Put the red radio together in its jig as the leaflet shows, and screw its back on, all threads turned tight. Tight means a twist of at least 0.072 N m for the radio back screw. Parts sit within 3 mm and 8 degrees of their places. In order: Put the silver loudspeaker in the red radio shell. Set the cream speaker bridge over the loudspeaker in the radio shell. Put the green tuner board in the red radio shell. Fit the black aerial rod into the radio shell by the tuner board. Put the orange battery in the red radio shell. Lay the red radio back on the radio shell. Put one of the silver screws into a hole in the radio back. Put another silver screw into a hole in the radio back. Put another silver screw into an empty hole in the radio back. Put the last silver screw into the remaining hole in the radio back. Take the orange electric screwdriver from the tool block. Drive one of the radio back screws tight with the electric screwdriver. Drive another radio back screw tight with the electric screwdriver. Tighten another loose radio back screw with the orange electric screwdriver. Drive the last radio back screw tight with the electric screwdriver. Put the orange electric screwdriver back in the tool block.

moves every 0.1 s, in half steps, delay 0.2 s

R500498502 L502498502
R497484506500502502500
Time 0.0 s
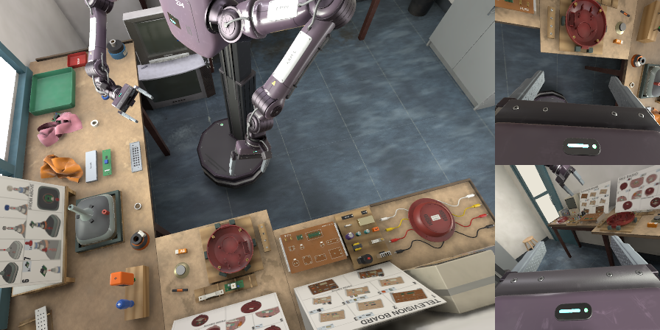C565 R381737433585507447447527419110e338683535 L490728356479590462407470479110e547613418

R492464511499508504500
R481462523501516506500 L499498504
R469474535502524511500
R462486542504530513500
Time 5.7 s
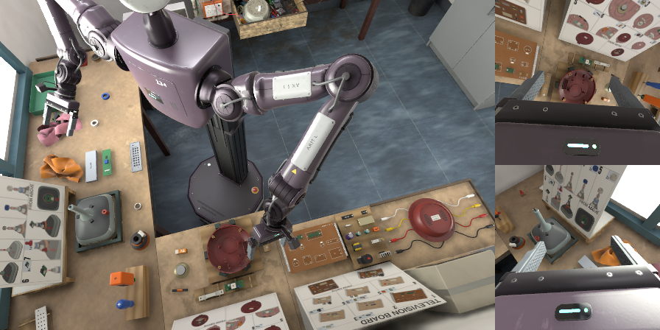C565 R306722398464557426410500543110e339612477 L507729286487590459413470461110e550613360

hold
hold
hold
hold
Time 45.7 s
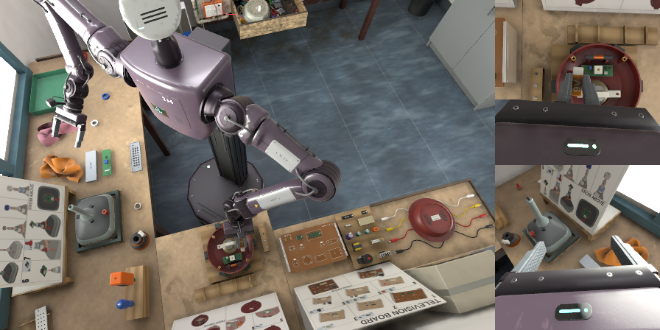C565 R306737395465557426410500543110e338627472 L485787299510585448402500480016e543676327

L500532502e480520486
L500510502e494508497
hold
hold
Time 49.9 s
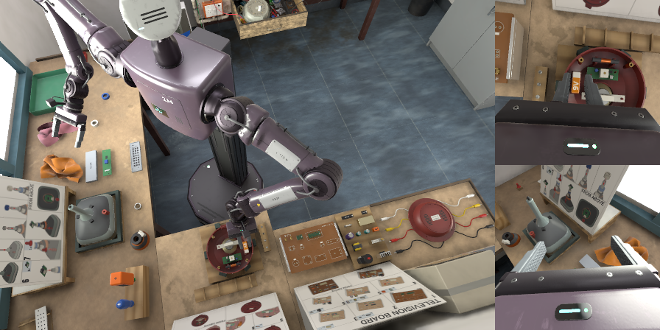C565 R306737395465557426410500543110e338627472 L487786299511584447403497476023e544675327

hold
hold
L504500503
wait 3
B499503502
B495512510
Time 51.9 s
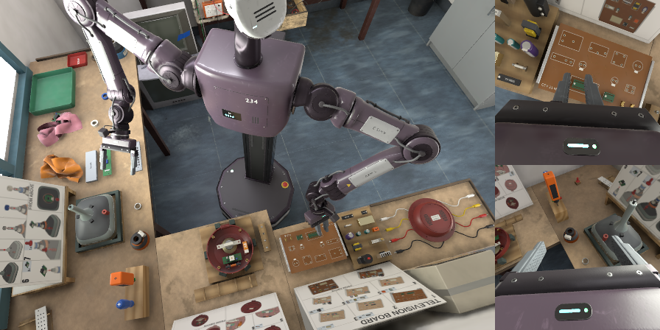C565 R368737360484557419402499519110e377628444 L567787314523585452412497452023e613675354

hold
hold
hold
hold
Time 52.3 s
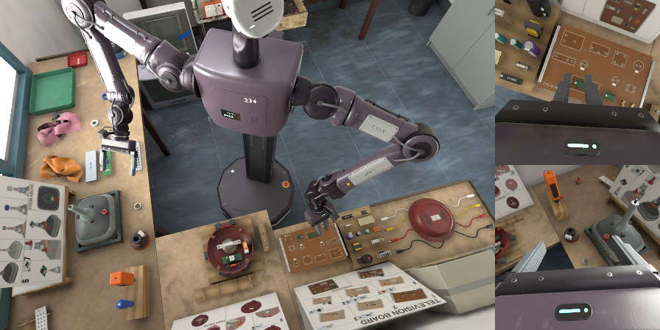C565 R366738360485557419402500519110e378628443 L566786314524584452412498452023e615675355

hold
L500500502
hold
hold
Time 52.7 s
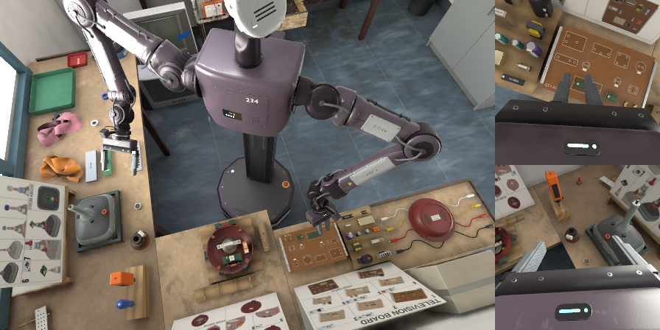C565 R368737360485557419402500518110e379627443 L567786314524584452412497452023e615675355

L502474502
L507452503500500500491
L536452503498494498500
L567464500497488495500
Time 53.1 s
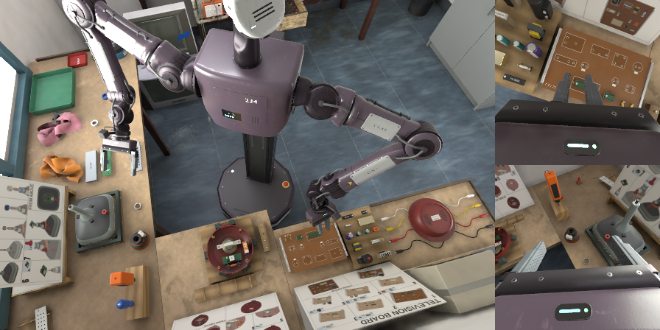C565 R367737360485557419402500519110e379627443 L567783314524584452412498452023e615674356

L589482501495484493500
L601498503494480491500
L608506502494480491500
L609506502493480493500
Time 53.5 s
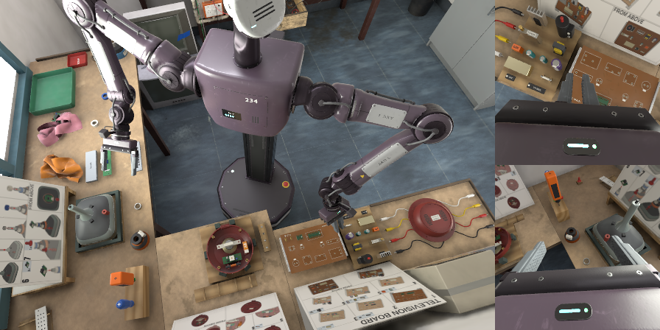C565 R368737360485557419402500518110e379627443 L582777314532582453417500444014e619665364

L608504502493480493500
L607502504494480491500
L607502504494480491500
L607504504494482491500
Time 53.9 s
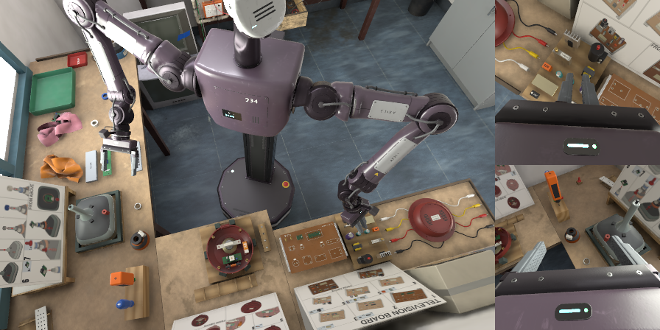C565 R368737360485557419402500518110e379627443 L606778314544577455427501432014e620660368

L605504503495482493500
L607504504496480491500e502502509
L607502504494480491500
L603502503493480493500
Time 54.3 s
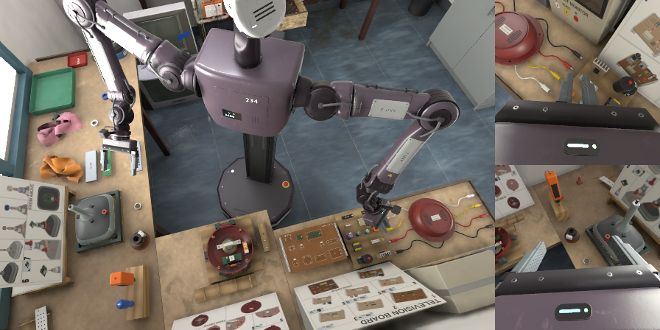C565 R368737360485557419402500518110e379628443 L630779315555572459438503422014e620657370

L605502505494480491500
L605504503494480491500
L603504505495480493500
L605502505496480491500
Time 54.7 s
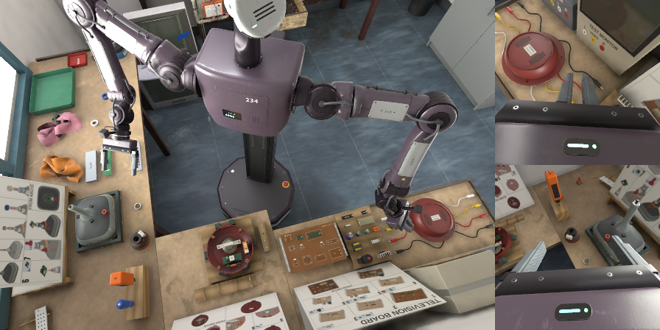C565 R368737360485557419402500518110e379627443 L653780315566566465451502413014e620659369

L605502505494480491500
L603504505493480493500
L591514505495482493500
L574528506497486493500
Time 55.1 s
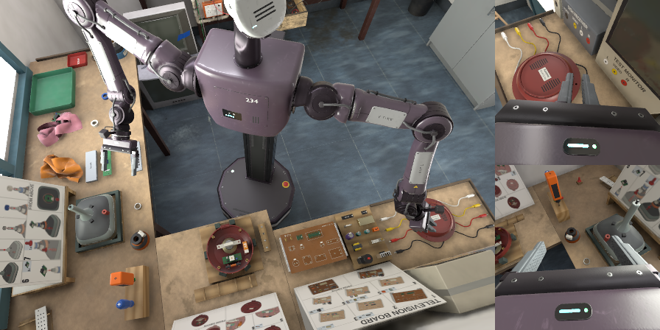C565 R368737360485557419402500518110e378628443 L677781316575561473465501406014e619665365

L542540504497492495500
L512544502
L496530501
hold
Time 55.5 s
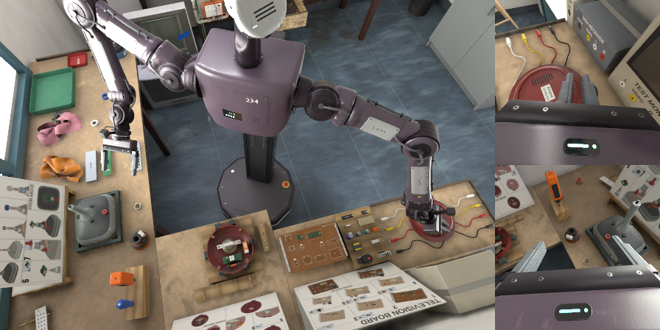C565 R368737360485557419402500518110e379627443 L690788316579557478473500404014e616676357

hold
hold
hold
hold
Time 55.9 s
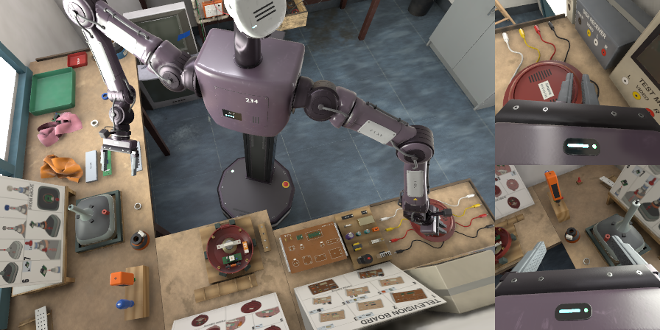C565 R368737360485557419402500519110e379627443 L690791316579557478473500404014e614680356

hold
L498496502
hold
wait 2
L498520502
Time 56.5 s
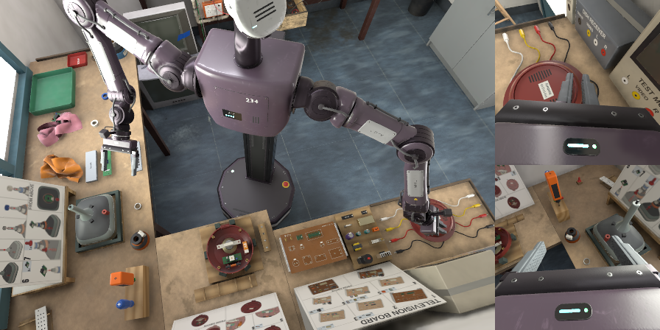C565 R368737360485557419402500519110e379627443 L690791316579557478473500404014e614680356

L497540504
L497544504
L500534502
L498520502
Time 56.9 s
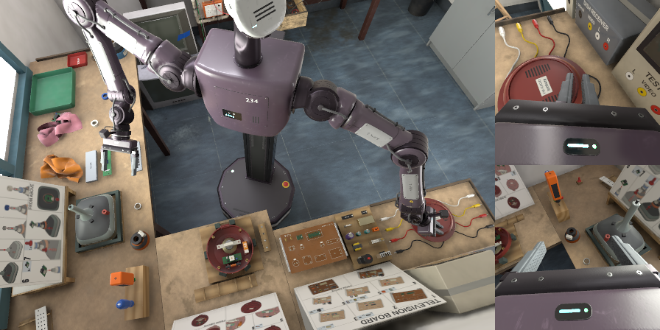C565 R368737360485557419402500519110e379628443 L689796316579557478473500404014e612684354

hold
hold
L498502502500500502486
hold
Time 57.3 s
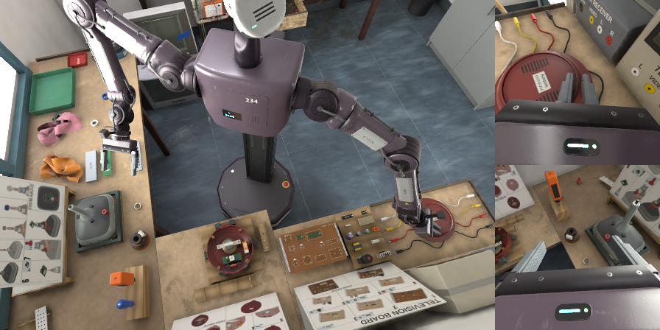C565 R368737360485557419402500519110e379627443 L689800316579557478473500404014e609690353

hold
hold
L500498502
L500474502
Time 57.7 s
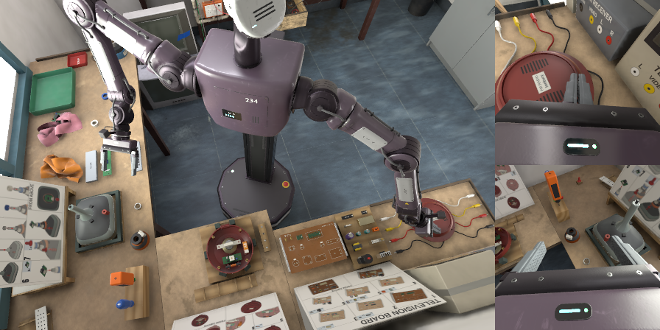C565 R368737360485557419402500519110e378628443 L689800316579557478473500404001e610690353

L500442502500500500500
L502410502
L498402502500502500500
L498434502
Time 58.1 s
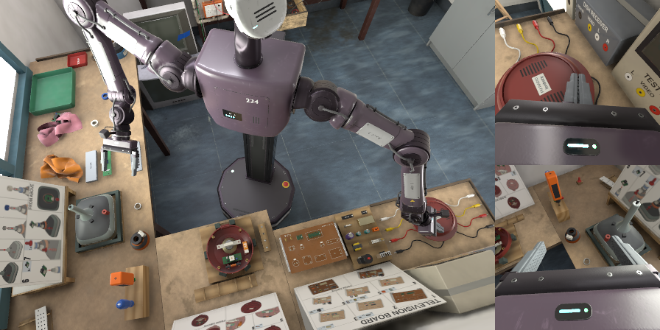C565 R368737360485557419402500518110e379627443 L689792316579558478473500404001e613683355

L498476502
hold
hold
hold
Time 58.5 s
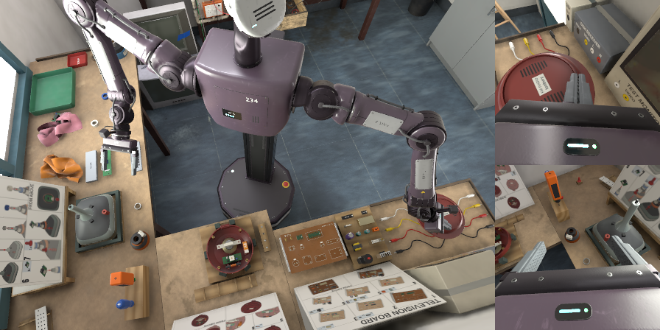C565 R368737360485557419402500519110e378628443 L689781316578558477472500404001e618670361

L499496504
L485478503500506498500
L464448499500518498500
L442444497500528500500
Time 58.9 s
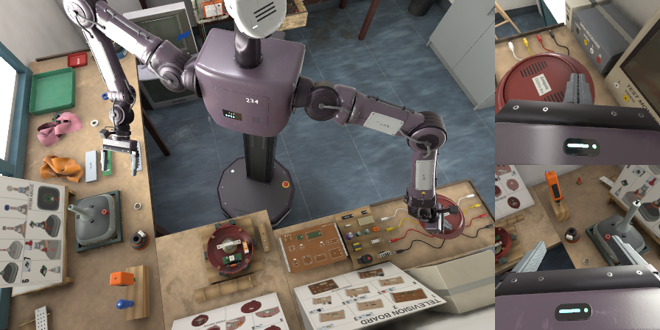C565 R368737360485557419402500519110e379627443 L689781316578558477471500404001e618670361

L427466497500534500500e510454545
L418486493500536500500
L418494493500536500500
L420496495500538500500
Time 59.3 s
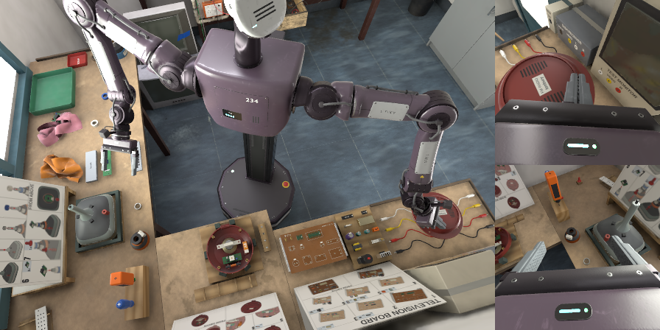C565 R368737360485557419402500519110e379628443 L675772315572557461452500412001e620659370

L420496495500538500500
L419494497500538500500
L417494497500538500500
L417494497500538500500
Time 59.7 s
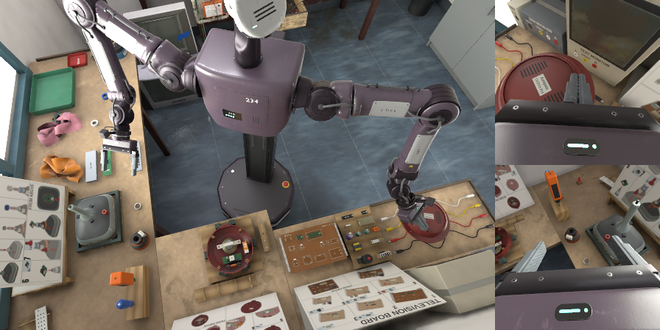C565 R368737360485557419402500519110e379628443 L658771313558558442429500429001e620655372

L417496497498538500500
L417496497498538500500
L417496499500536500500
L417496499500536500500
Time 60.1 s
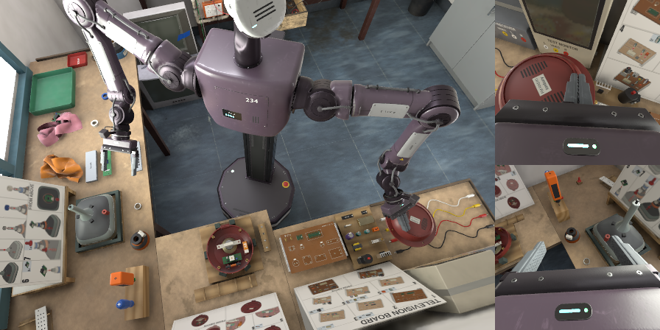C565 R368737360485557419402500519110e378628443 L639771312539557428412500452001e620655371

L415494498500538500500
L415494498500538500500
L417494499500536500500
L416496501500536500500
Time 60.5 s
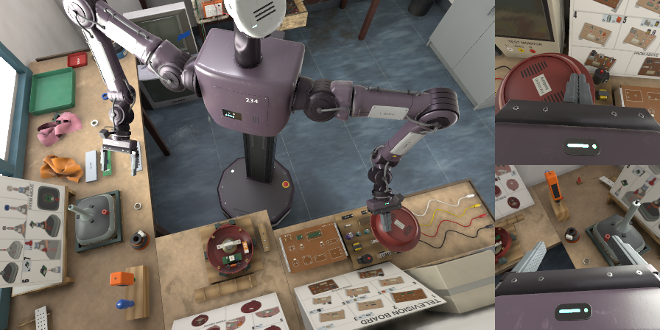C565 R368737360485557419402500519110e378628443 L621770311518558420402500479001e620656369

L418496503500538500500
L418496503500538500500
L416494503500536500500
L416494503500536500500
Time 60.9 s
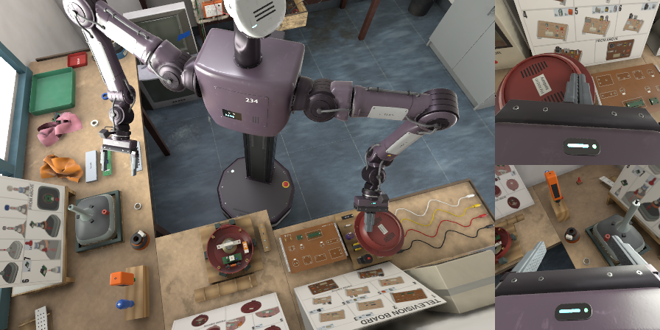C565 R368737360485557419402500519110e378628443 L602769311495558419400500507001e620656369

L418494503500538500500e501498506
L418496503500538502500e501502506
L418494505500536502500
L417496507500538500500
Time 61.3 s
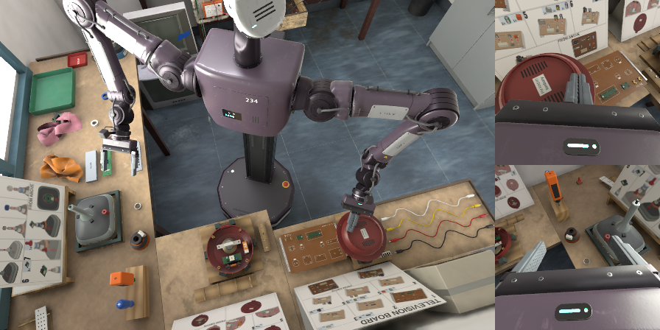C565 R368737360485557419402500519110e378628443 L584768311472558423406500534001e620656369

L419494507500538500500
L418494505500536500500
L418494505498536500500
L419496507498538500500
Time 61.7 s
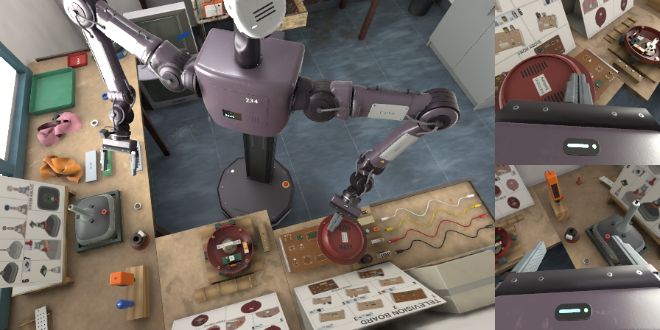C565 R368737360485557419402500519110e379628443 L566768312451558434420500559001e620656369

L421496508500538500500
L419494507500536500500
L421494508500536500500
L421494510500538500500
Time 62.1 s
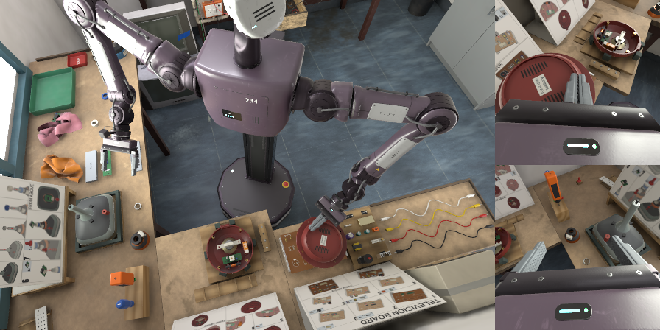C565 R368737360485557419402500519110e379628443 L548767312435557450439500580001e620658367

L421494510500538500500
L423494508500536500500
L423494508500536500500
L425496508500536500500
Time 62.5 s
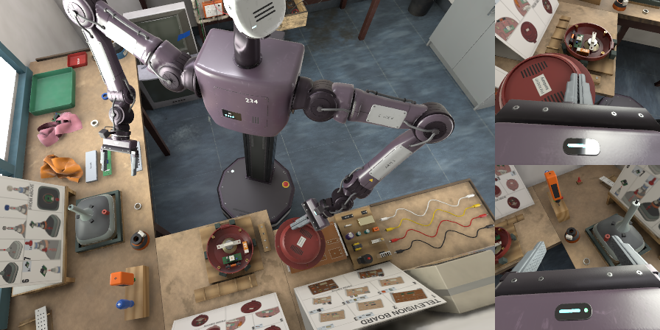C565 R368737360485557419402500519110e379627443 L530766314423557471464500593001e619664364

L423496508500538500500
L425494508498538500500
L425494508498536500500e467544447
L427498509500536500500
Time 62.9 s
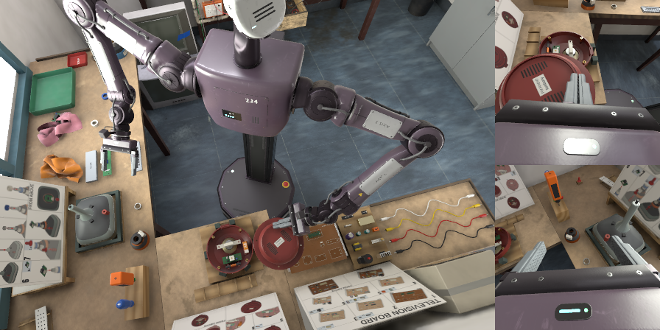C565 R368737360485557419402500519110e379627443 L513765315418557494492499600001e616674357

L427504509500536500500
L437526509500530500500
L456556506498522500500
L477570504498514500500
